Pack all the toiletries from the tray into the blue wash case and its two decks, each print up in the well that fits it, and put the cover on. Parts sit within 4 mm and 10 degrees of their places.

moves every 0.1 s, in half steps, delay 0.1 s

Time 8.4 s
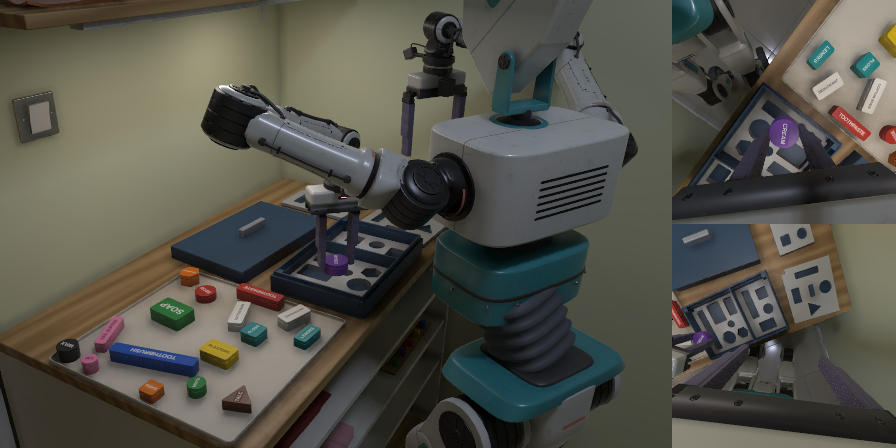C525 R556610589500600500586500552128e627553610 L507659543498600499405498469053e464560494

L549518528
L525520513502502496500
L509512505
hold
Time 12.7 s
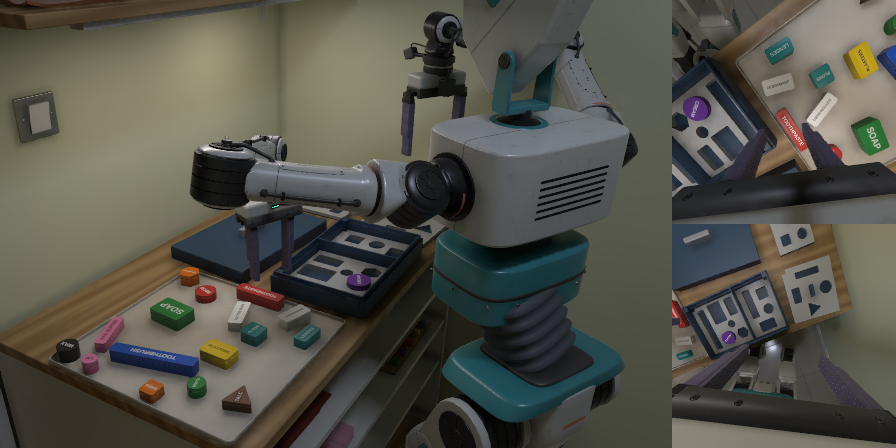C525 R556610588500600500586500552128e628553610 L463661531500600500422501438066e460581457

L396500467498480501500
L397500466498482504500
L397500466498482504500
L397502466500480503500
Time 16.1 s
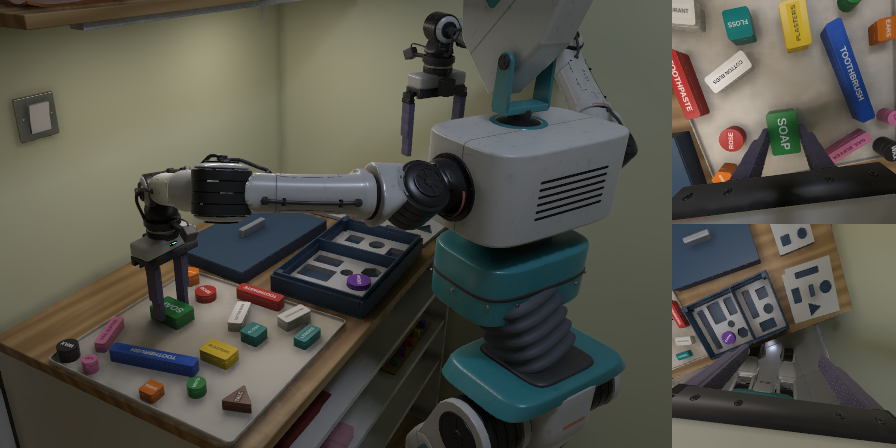C525 R556610589500600500586500552128e627553610 L420672517500600500445500416051e460585456

L529434518500498500500e504496489
L551438534
L573456545499498498500
L583472552500496500500
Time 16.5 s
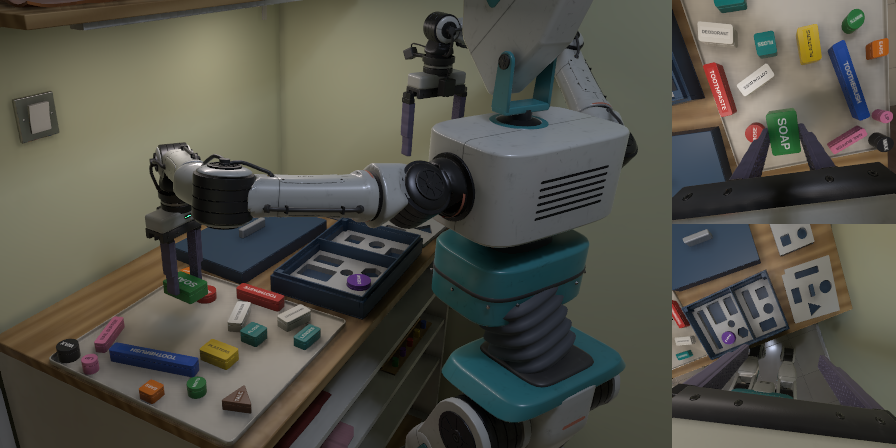C525 R556610589500600500586500552128e627553610 L429661522499600500446500416051e461584454

L589486555
L590494557500498497500
L589498555500496497500
L589500555
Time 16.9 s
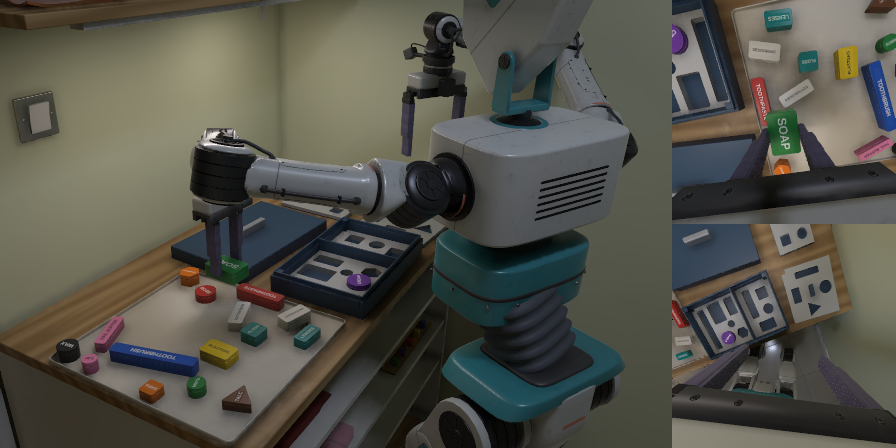C525 R556610589500600500586500552128e627553610 L451658535499600499449499414051e460575463

L590500557502498499500e497468558
L590500557502498499500e499470564
L590500557502496499500e504466573
L590500557e507466578
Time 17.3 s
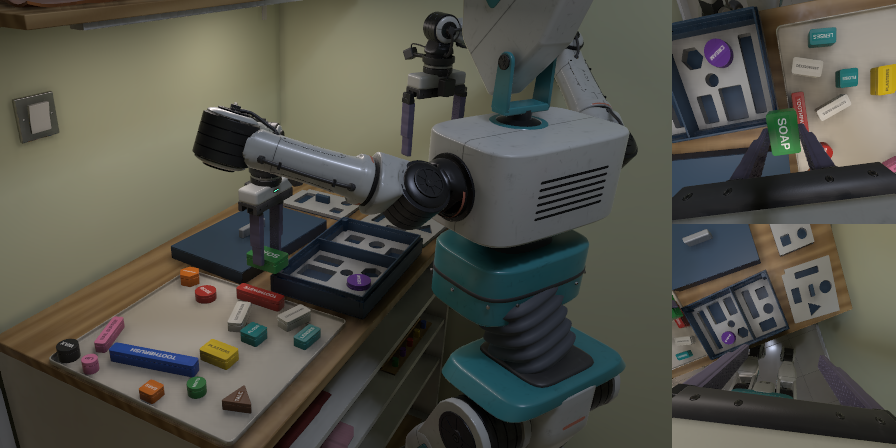C525 R556610589500600500586500552128e627553610 L471658547499600499451499413051e460567478

L589502555500498497500
L583504552500498497500
L572508548502498499500
L547516532502498499500
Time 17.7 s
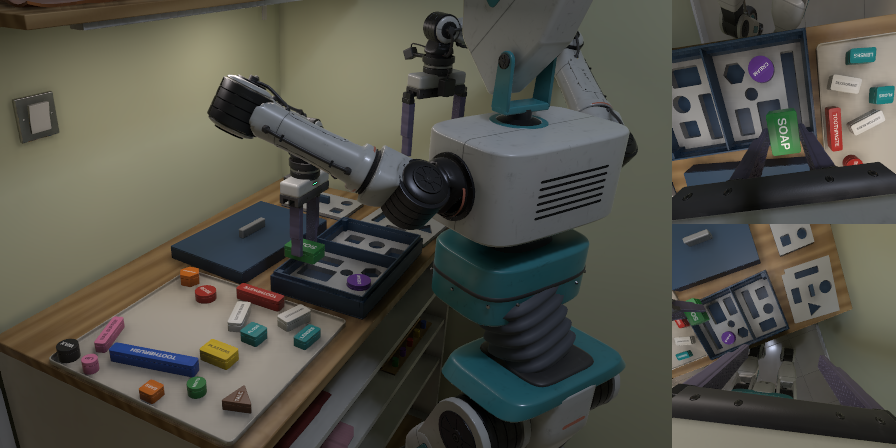C525 R556610589500600500586500552128e627553610 L487659557499600499452499412051e463562492

L522520516502498499500
L505512506
hold
hold
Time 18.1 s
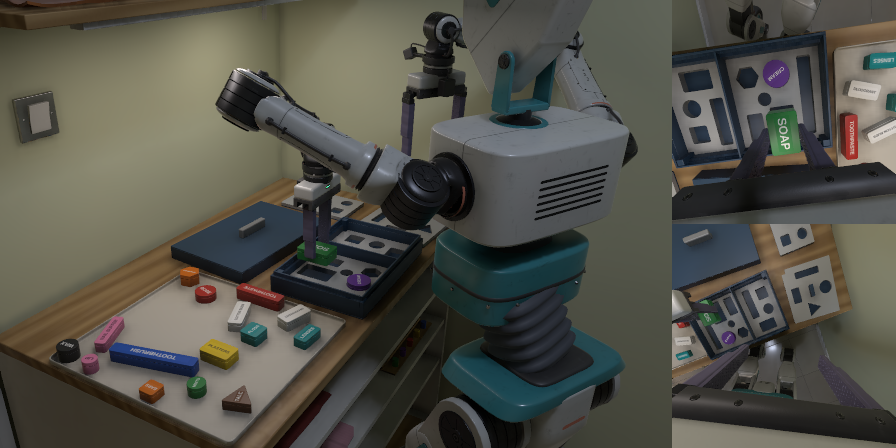C525 R556610589500600500586500552128e627553610 L492662561500600500453500412051e465561500

L500500500
L500502500
L500512500
L500522500
L500528500502500499500
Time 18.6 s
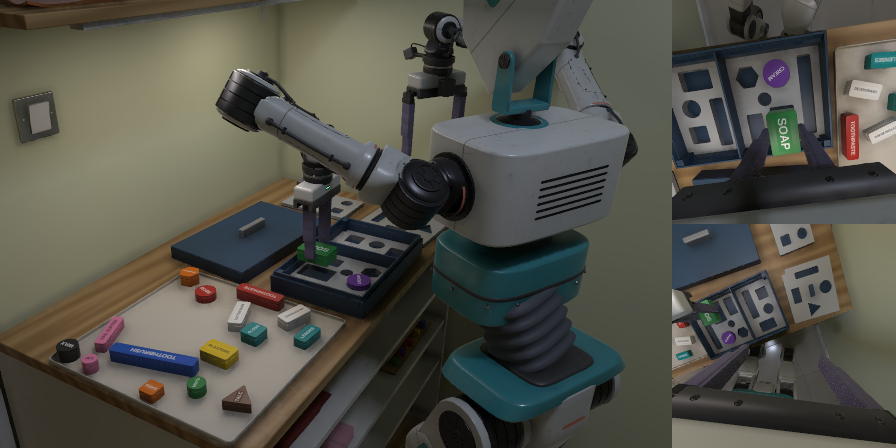C525 R556610589500600500586500552128e628553610 L492664561500600500453499412051e465562501

L500532500
L499528498
L498522501
L500520500
